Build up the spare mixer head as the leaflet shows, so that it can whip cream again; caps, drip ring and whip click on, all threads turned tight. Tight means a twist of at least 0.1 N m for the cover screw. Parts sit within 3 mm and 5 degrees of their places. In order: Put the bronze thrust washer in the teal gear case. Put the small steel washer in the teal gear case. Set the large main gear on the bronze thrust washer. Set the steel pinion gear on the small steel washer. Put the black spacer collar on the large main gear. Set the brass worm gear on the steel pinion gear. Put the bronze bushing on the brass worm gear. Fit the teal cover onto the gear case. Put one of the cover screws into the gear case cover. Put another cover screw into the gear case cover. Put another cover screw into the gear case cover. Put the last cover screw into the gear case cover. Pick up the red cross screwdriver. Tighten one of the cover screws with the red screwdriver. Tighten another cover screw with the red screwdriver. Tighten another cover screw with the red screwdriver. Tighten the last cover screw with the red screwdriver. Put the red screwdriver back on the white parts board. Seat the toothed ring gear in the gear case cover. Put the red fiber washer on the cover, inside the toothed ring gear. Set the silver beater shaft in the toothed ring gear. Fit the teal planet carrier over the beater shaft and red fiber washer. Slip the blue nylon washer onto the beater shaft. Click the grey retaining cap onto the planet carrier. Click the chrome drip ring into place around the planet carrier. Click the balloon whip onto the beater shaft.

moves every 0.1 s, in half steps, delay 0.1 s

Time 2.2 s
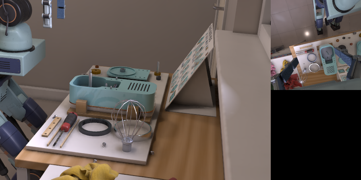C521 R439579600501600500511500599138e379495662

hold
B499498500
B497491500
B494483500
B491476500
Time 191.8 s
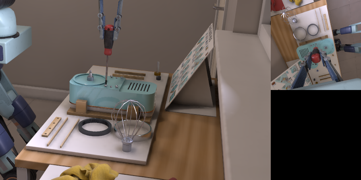C521 R483585602500600500401500516031e409483635

R500502500
R500510500
R498516500500504500500
R500514500500526500500
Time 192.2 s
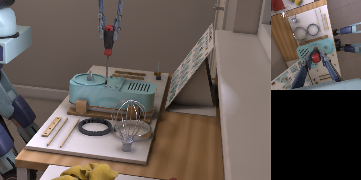C521 R483585602500600500401500516031e410483635

R504510499500548500500
R503508497500558500500
R503508497498558500500
R503508497498560500500
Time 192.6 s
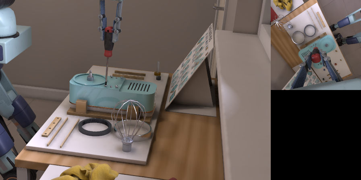C521 R483586602500600500410500545031e411483635

R503508497498560500500
R501506496500560500500
R501506496498560500500
R501508496498560500500
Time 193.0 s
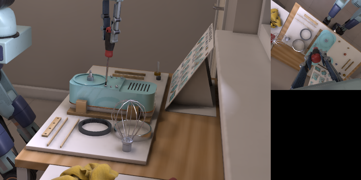C521 R484586601500600500438500579031e412484636

R501508496498560500500
R499508494498560500500
R499508496498560500500
R499506496498560500500
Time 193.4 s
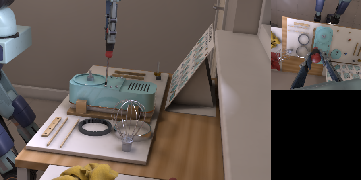C521 R484586600500600501479499598031e413484637

R499508496498560500500
R497508497498560500500
R497508497498560500500
R497506497498562500500
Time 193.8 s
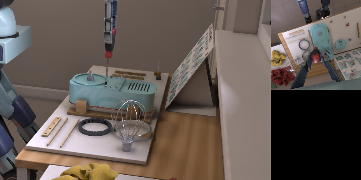C521 R483586600500600501523499597031e413484638

R497508497498560502500
R497508497498560502500
R497508497498562500500
R496506499496560501500
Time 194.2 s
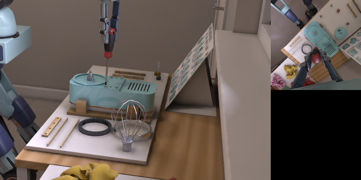C521 R483586599500600501564499577031e414484639

R496508499498560500500
R495508497498560502500
R498508498498560502500
R496508501497560503500
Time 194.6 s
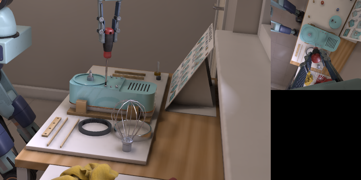C521 R482586599501600501591499542031e414484641

R496508499498562500500
R496508499498560500500
R496506501498560502500
R496508501497560503500
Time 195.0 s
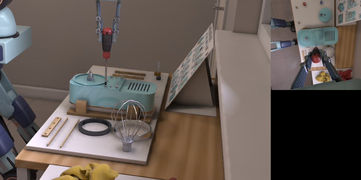C521 R481586599501600501600499497031e414484642

R496508501498562500500
R496508501498560500500
R498506502498560500500
R498508502498560502500
